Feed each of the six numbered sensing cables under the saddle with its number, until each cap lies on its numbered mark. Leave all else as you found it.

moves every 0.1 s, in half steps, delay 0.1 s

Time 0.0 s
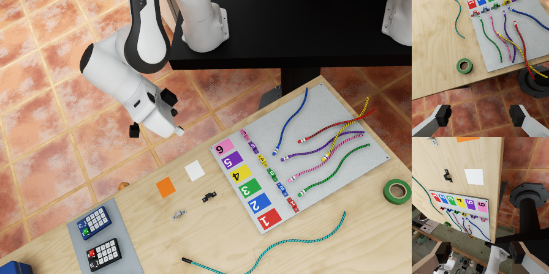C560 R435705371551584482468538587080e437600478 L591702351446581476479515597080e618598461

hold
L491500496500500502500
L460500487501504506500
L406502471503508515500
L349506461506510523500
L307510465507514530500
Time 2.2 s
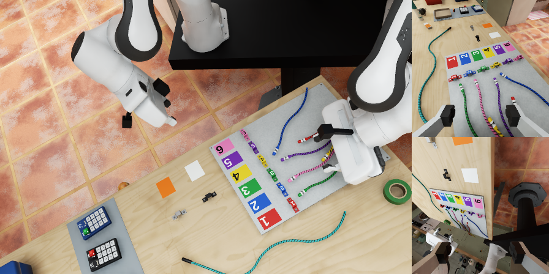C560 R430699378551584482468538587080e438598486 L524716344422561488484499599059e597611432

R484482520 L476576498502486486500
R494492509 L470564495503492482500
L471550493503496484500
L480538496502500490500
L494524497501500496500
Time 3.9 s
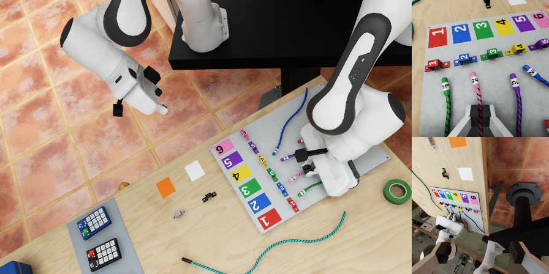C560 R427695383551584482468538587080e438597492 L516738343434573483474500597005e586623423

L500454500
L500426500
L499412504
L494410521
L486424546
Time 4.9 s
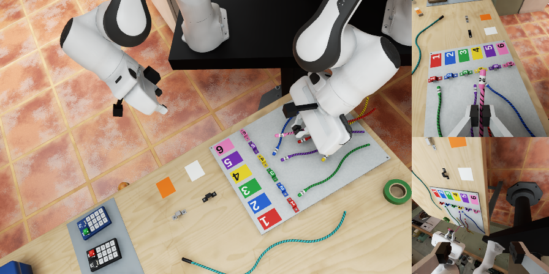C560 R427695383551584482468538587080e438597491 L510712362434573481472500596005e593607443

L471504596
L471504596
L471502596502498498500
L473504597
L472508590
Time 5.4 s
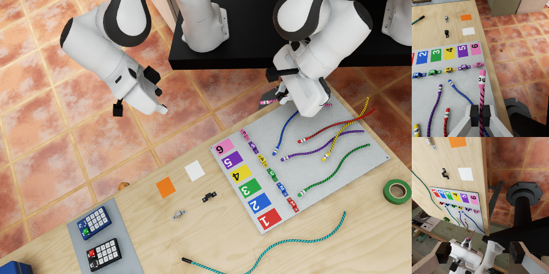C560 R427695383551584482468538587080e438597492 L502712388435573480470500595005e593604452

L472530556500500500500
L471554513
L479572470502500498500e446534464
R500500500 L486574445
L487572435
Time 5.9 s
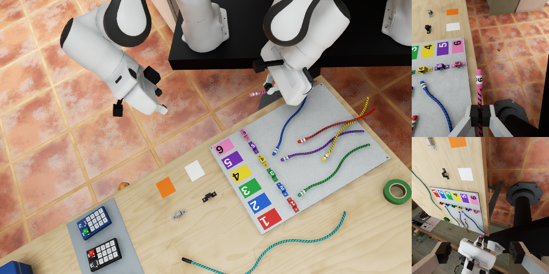C560 R427695383551584482468538587080e438597492 L495723396435574479470500595005e582611448

L489566435
L490550454
L491532472
L492518486
L495512493
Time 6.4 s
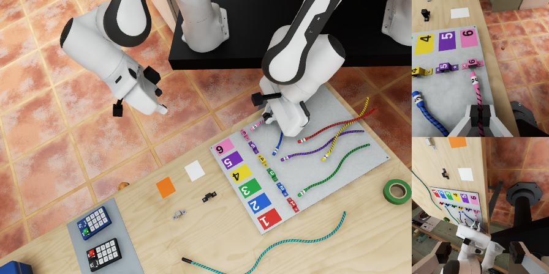C560 R427695383551584482468538587080e438597492 L492736384435573479470500595005e575618440

hold
L500502498
hold
hold
hold
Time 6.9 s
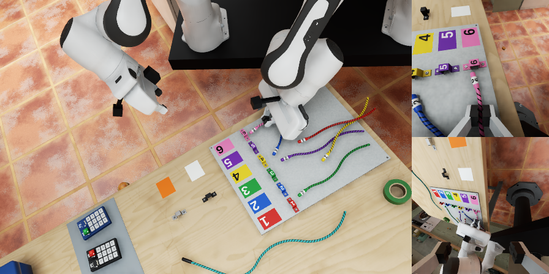C560 R427695383551584482468538587080e438597492 L491737383435573479469500595005e574619440

hold
L490502500
L480502498
L474502495
L477500490
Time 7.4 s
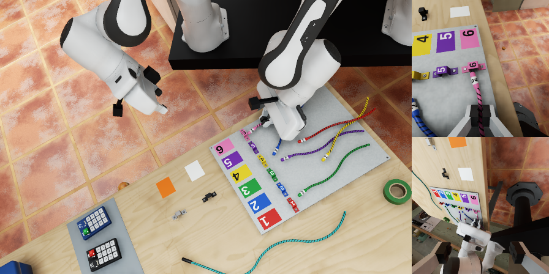C560 R427695383551584482468538587080e438597492 L489738383435574479470500595005e573621439

L477502484
L473502479
L471502481
L473500483500500500510
L484500489
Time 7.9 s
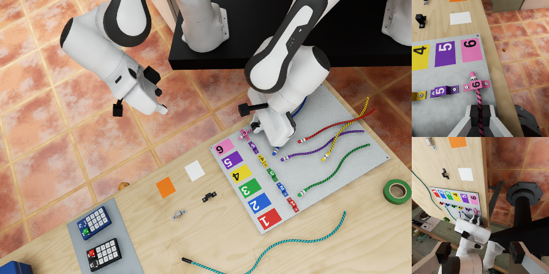C560 R427695383551584482468538587080e438597492 L482738379435574480470500595005e570625436

hold
hold
L500498498
hold
hold
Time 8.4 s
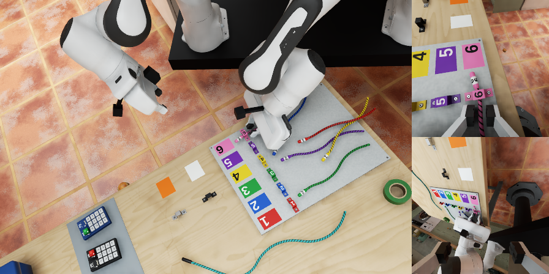C560 R427695383551584482468538587080e438597492 L480738377436574479470500595015e569627435

hold
L502478500500498500500
L500460500500496500507
L489464492500486500500
L476488486500476498500
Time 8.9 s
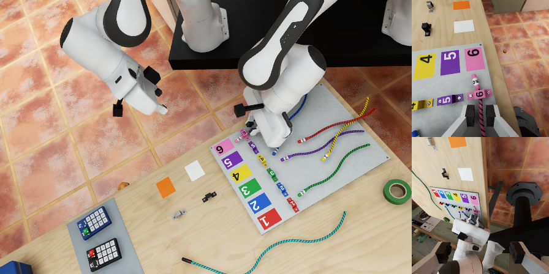C560 R427695383551584482468538587080e438597492 L480732377436573477467500594015e570624436

L469500480500472498500
L467502482500472500500
R500500500 L469510480500474500500
L470518485500478500500
L482524489
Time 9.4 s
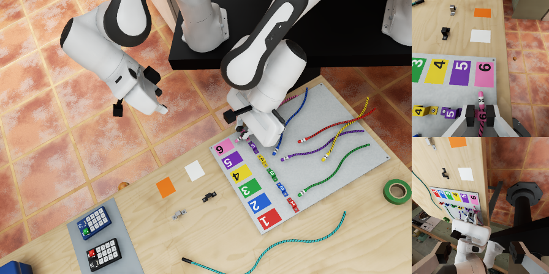C560 R427695383551584482468538587080e438597492 L473733372443574464446499584015e562632438

L493526495498496500500
L498518498
L500510502
hold
hold
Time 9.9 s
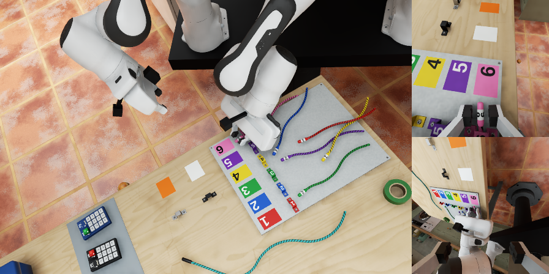C560 R427695383551584482468538587080e438597491 L470738371446574461441500581022e556638441

hold
L500500500500500500478
hold
hold
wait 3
L498500500
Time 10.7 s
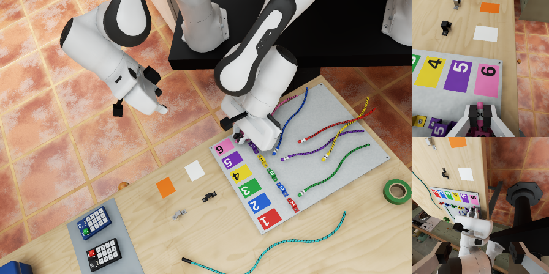C560 R427695383551584482468538587080e438597491 L470738371446574460441500581007e556638441

L490500498500502498500
L481496495
L466498488502504498500
L454500486502504498500
L457502478502502498500
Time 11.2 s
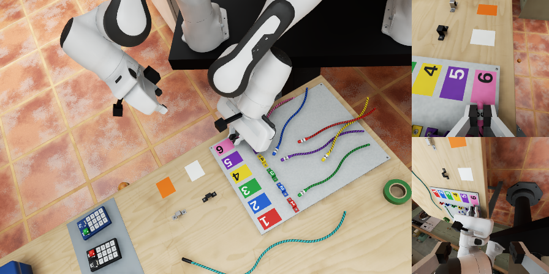C560 R427695383551584482468538587080e438597492 L465738370447576462443501582007e558646430

L464502483502504500511
R500500500 L482502487502502500500
hold
hold
hold
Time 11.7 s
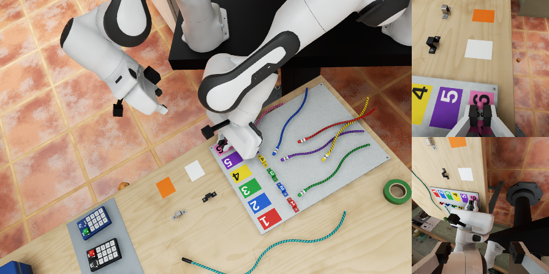C560 R427695383551584482468538587080e438597492 L459738367447577464444501583016e558657424

hold
hold
hold
L502476502500500502500
L507450505
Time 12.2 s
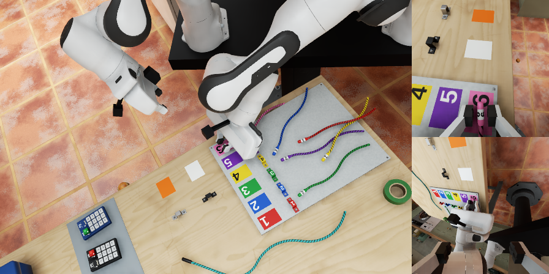C560 R427695383551584482468538587080e438597492 L459738367447577464444500583018e558655424

L525436509497494504500
L548450515497486504500
L562468517498480502500
L571488515498476500500
L575500511498476498500
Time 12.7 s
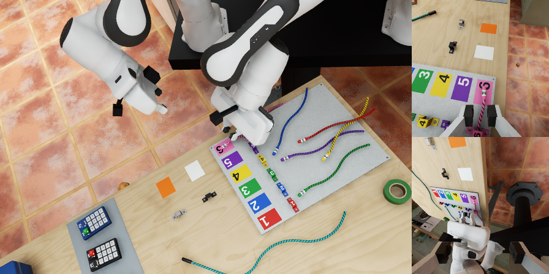C560 R427695383551584482468538587080e438597492 L468725369448574458437499578018e561636435

L574496515498474500500
L579496514498472500500
L582498517498472500500
L588500518496470497500
L584510517494470499500
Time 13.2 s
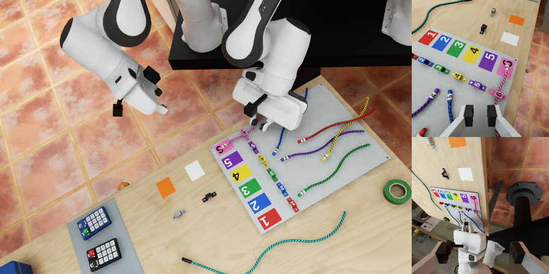C560 R427695383551584483468538587080e438597491 L489725373458574447420498560018e558626461

L572516515489474502500
L546520506487484504500
L516516499487492504500
L501512496489498502500
L498506500494500501500e488530532
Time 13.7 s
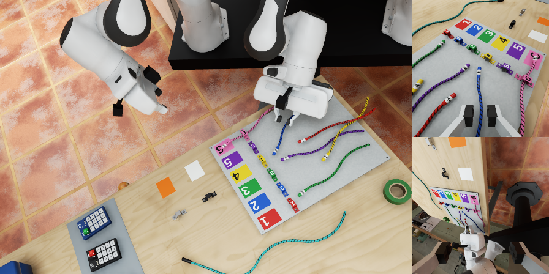C560 R427695383551584482468538587080e438597491 L505729376467568434410499544018e553634483

Le494518521
L500502500
hold
hold
hold
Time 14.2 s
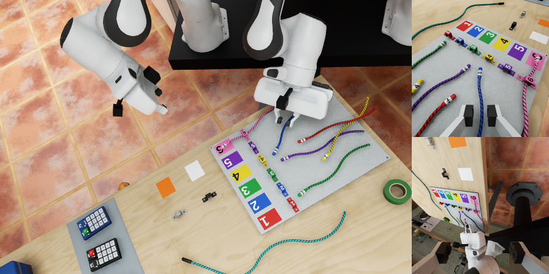C560 R427695383551584482468538587080e438597492 L505730375467566432410500544018e551638487

L496510489502500498506
L492520478509500496500
L489528470511500494500
L487526469511500494500
L489526482509500497500
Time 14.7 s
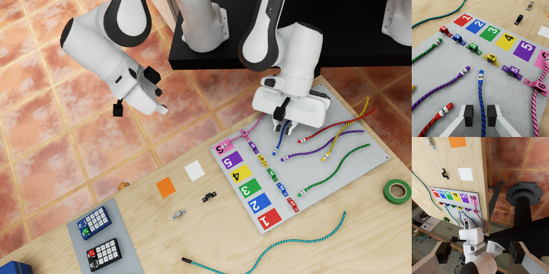C560 R427695383551584482468538587080e438597492 L503734371470571436410501544020e550637478

L496520489504500501500
L498516500
L500508500
hold
hold
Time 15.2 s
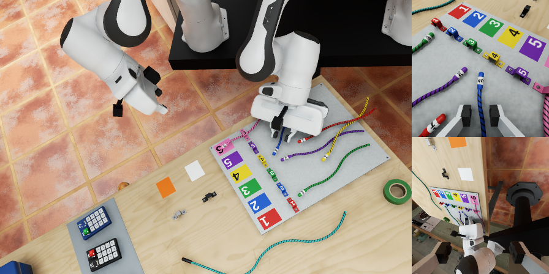C560 R427695383551584482468538587080e438597491 L502738369470573438410500544024e549638471

L500500500
L500500498500500500476
hold
L500500500
hold
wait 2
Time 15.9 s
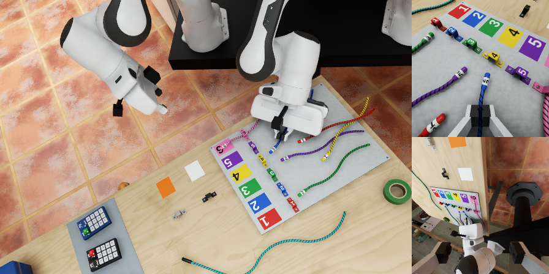C560 R427695383551584482468538587080e438597492 L502738369470573438410500544004e549638471

L500496500
L500476500498500502500
L500450500495500503500
L500422502493500503500
L502404500491500504500
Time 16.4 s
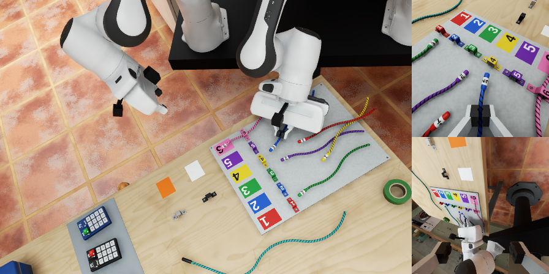C560 R427695383551584482468538587080e438597492 L502731369469571437410500544004e552633473

L504396499489502504500
L509400494489504504500
L527422476491514504500
L544450461493524505500
L556476451493530505500
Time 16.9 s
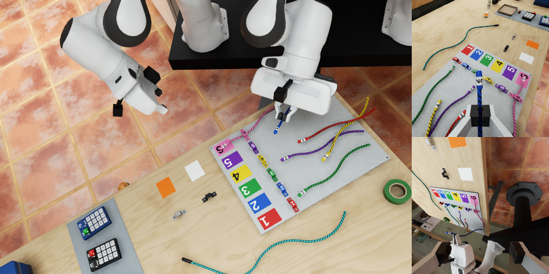C560 R427695383551584482468538587080e438597491 L506706365460564434414500552004e564619477

L559492452495532503500
L561498452497532504500
L562500450498532502500e532474459
L560500450498534502500e529480454
L555506453500532502500e521488451
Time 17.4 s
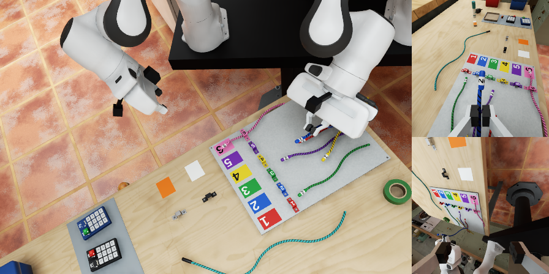C560 R427695383551584482468538587080e438597492 L522704352440560447435501576005e572613468

L534532457504524499500e486514455
L502562464507516493500e450544461
L474584475508508487500e430566469
R500500500 L465592480507502483500e429574475
L456596484507500483500e437578477
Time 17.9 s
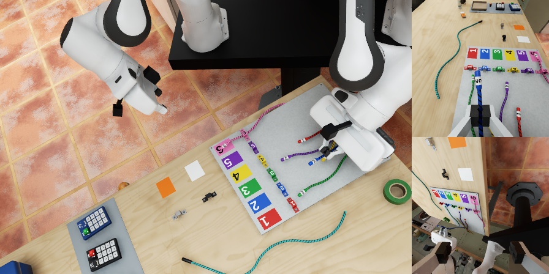C560 R427695383551584482468538587080e438597492 L525718342435566462449499586005e560625458

L458592484506498487500e445576478
L470570486503498492500
L477542492501500496500
L485522495
R500500500 L492512497
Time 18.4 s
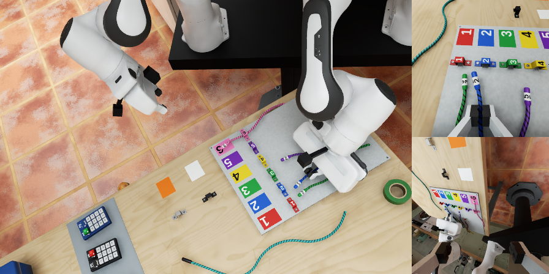C560 R427695383551584482468538587080e438597492 L516736339441573465449500586005e552637454

L498506498
L498502500
hold
hold
hold
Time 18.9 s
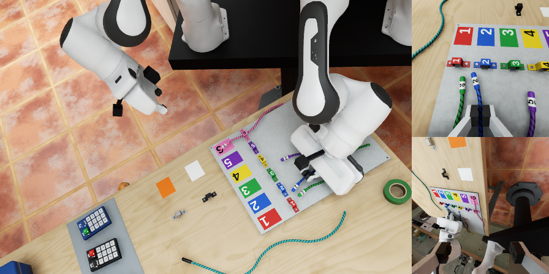C560 R427695383551584482468538587080e438597492 L515737338442573465449500586005e551639453

hold
hold
hold
L498502502502504500500
L493502503502508500500
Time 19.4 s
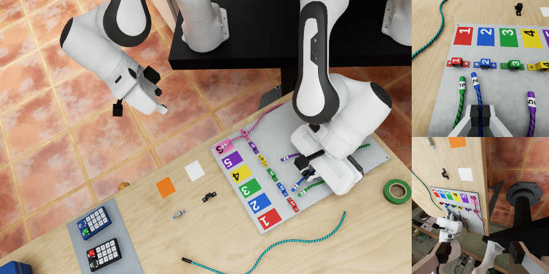C560 R427695383551584482468538587080e438597492 L515737338442573465449500586005e551639453

L493502503500510500500
L493502505500510500500
L493502503500510500500
L493500503500510500500
L495502503500508500500
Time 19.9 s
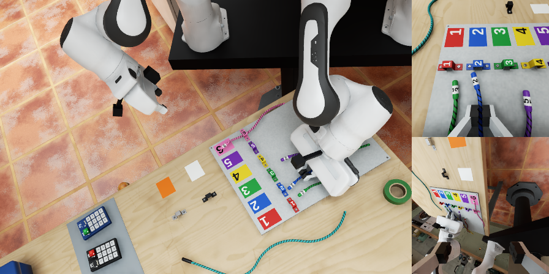C560 R427695383551584482468538587080e438597492 L513738339438573471457500591005e552639451

L498502502500506500500
L498500502500504500500
L498500502500504500500
hold
Le495506503
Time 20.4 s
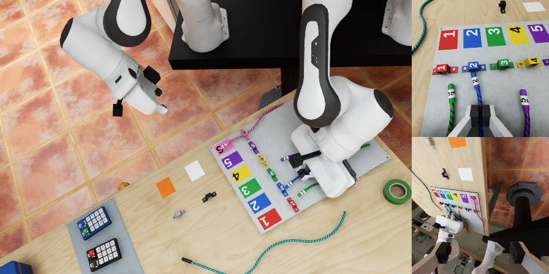C560 R427695383551584482468538587080e438597492 L512738340437573474462500593005e552639451

hold
hold
hold
hold
hold
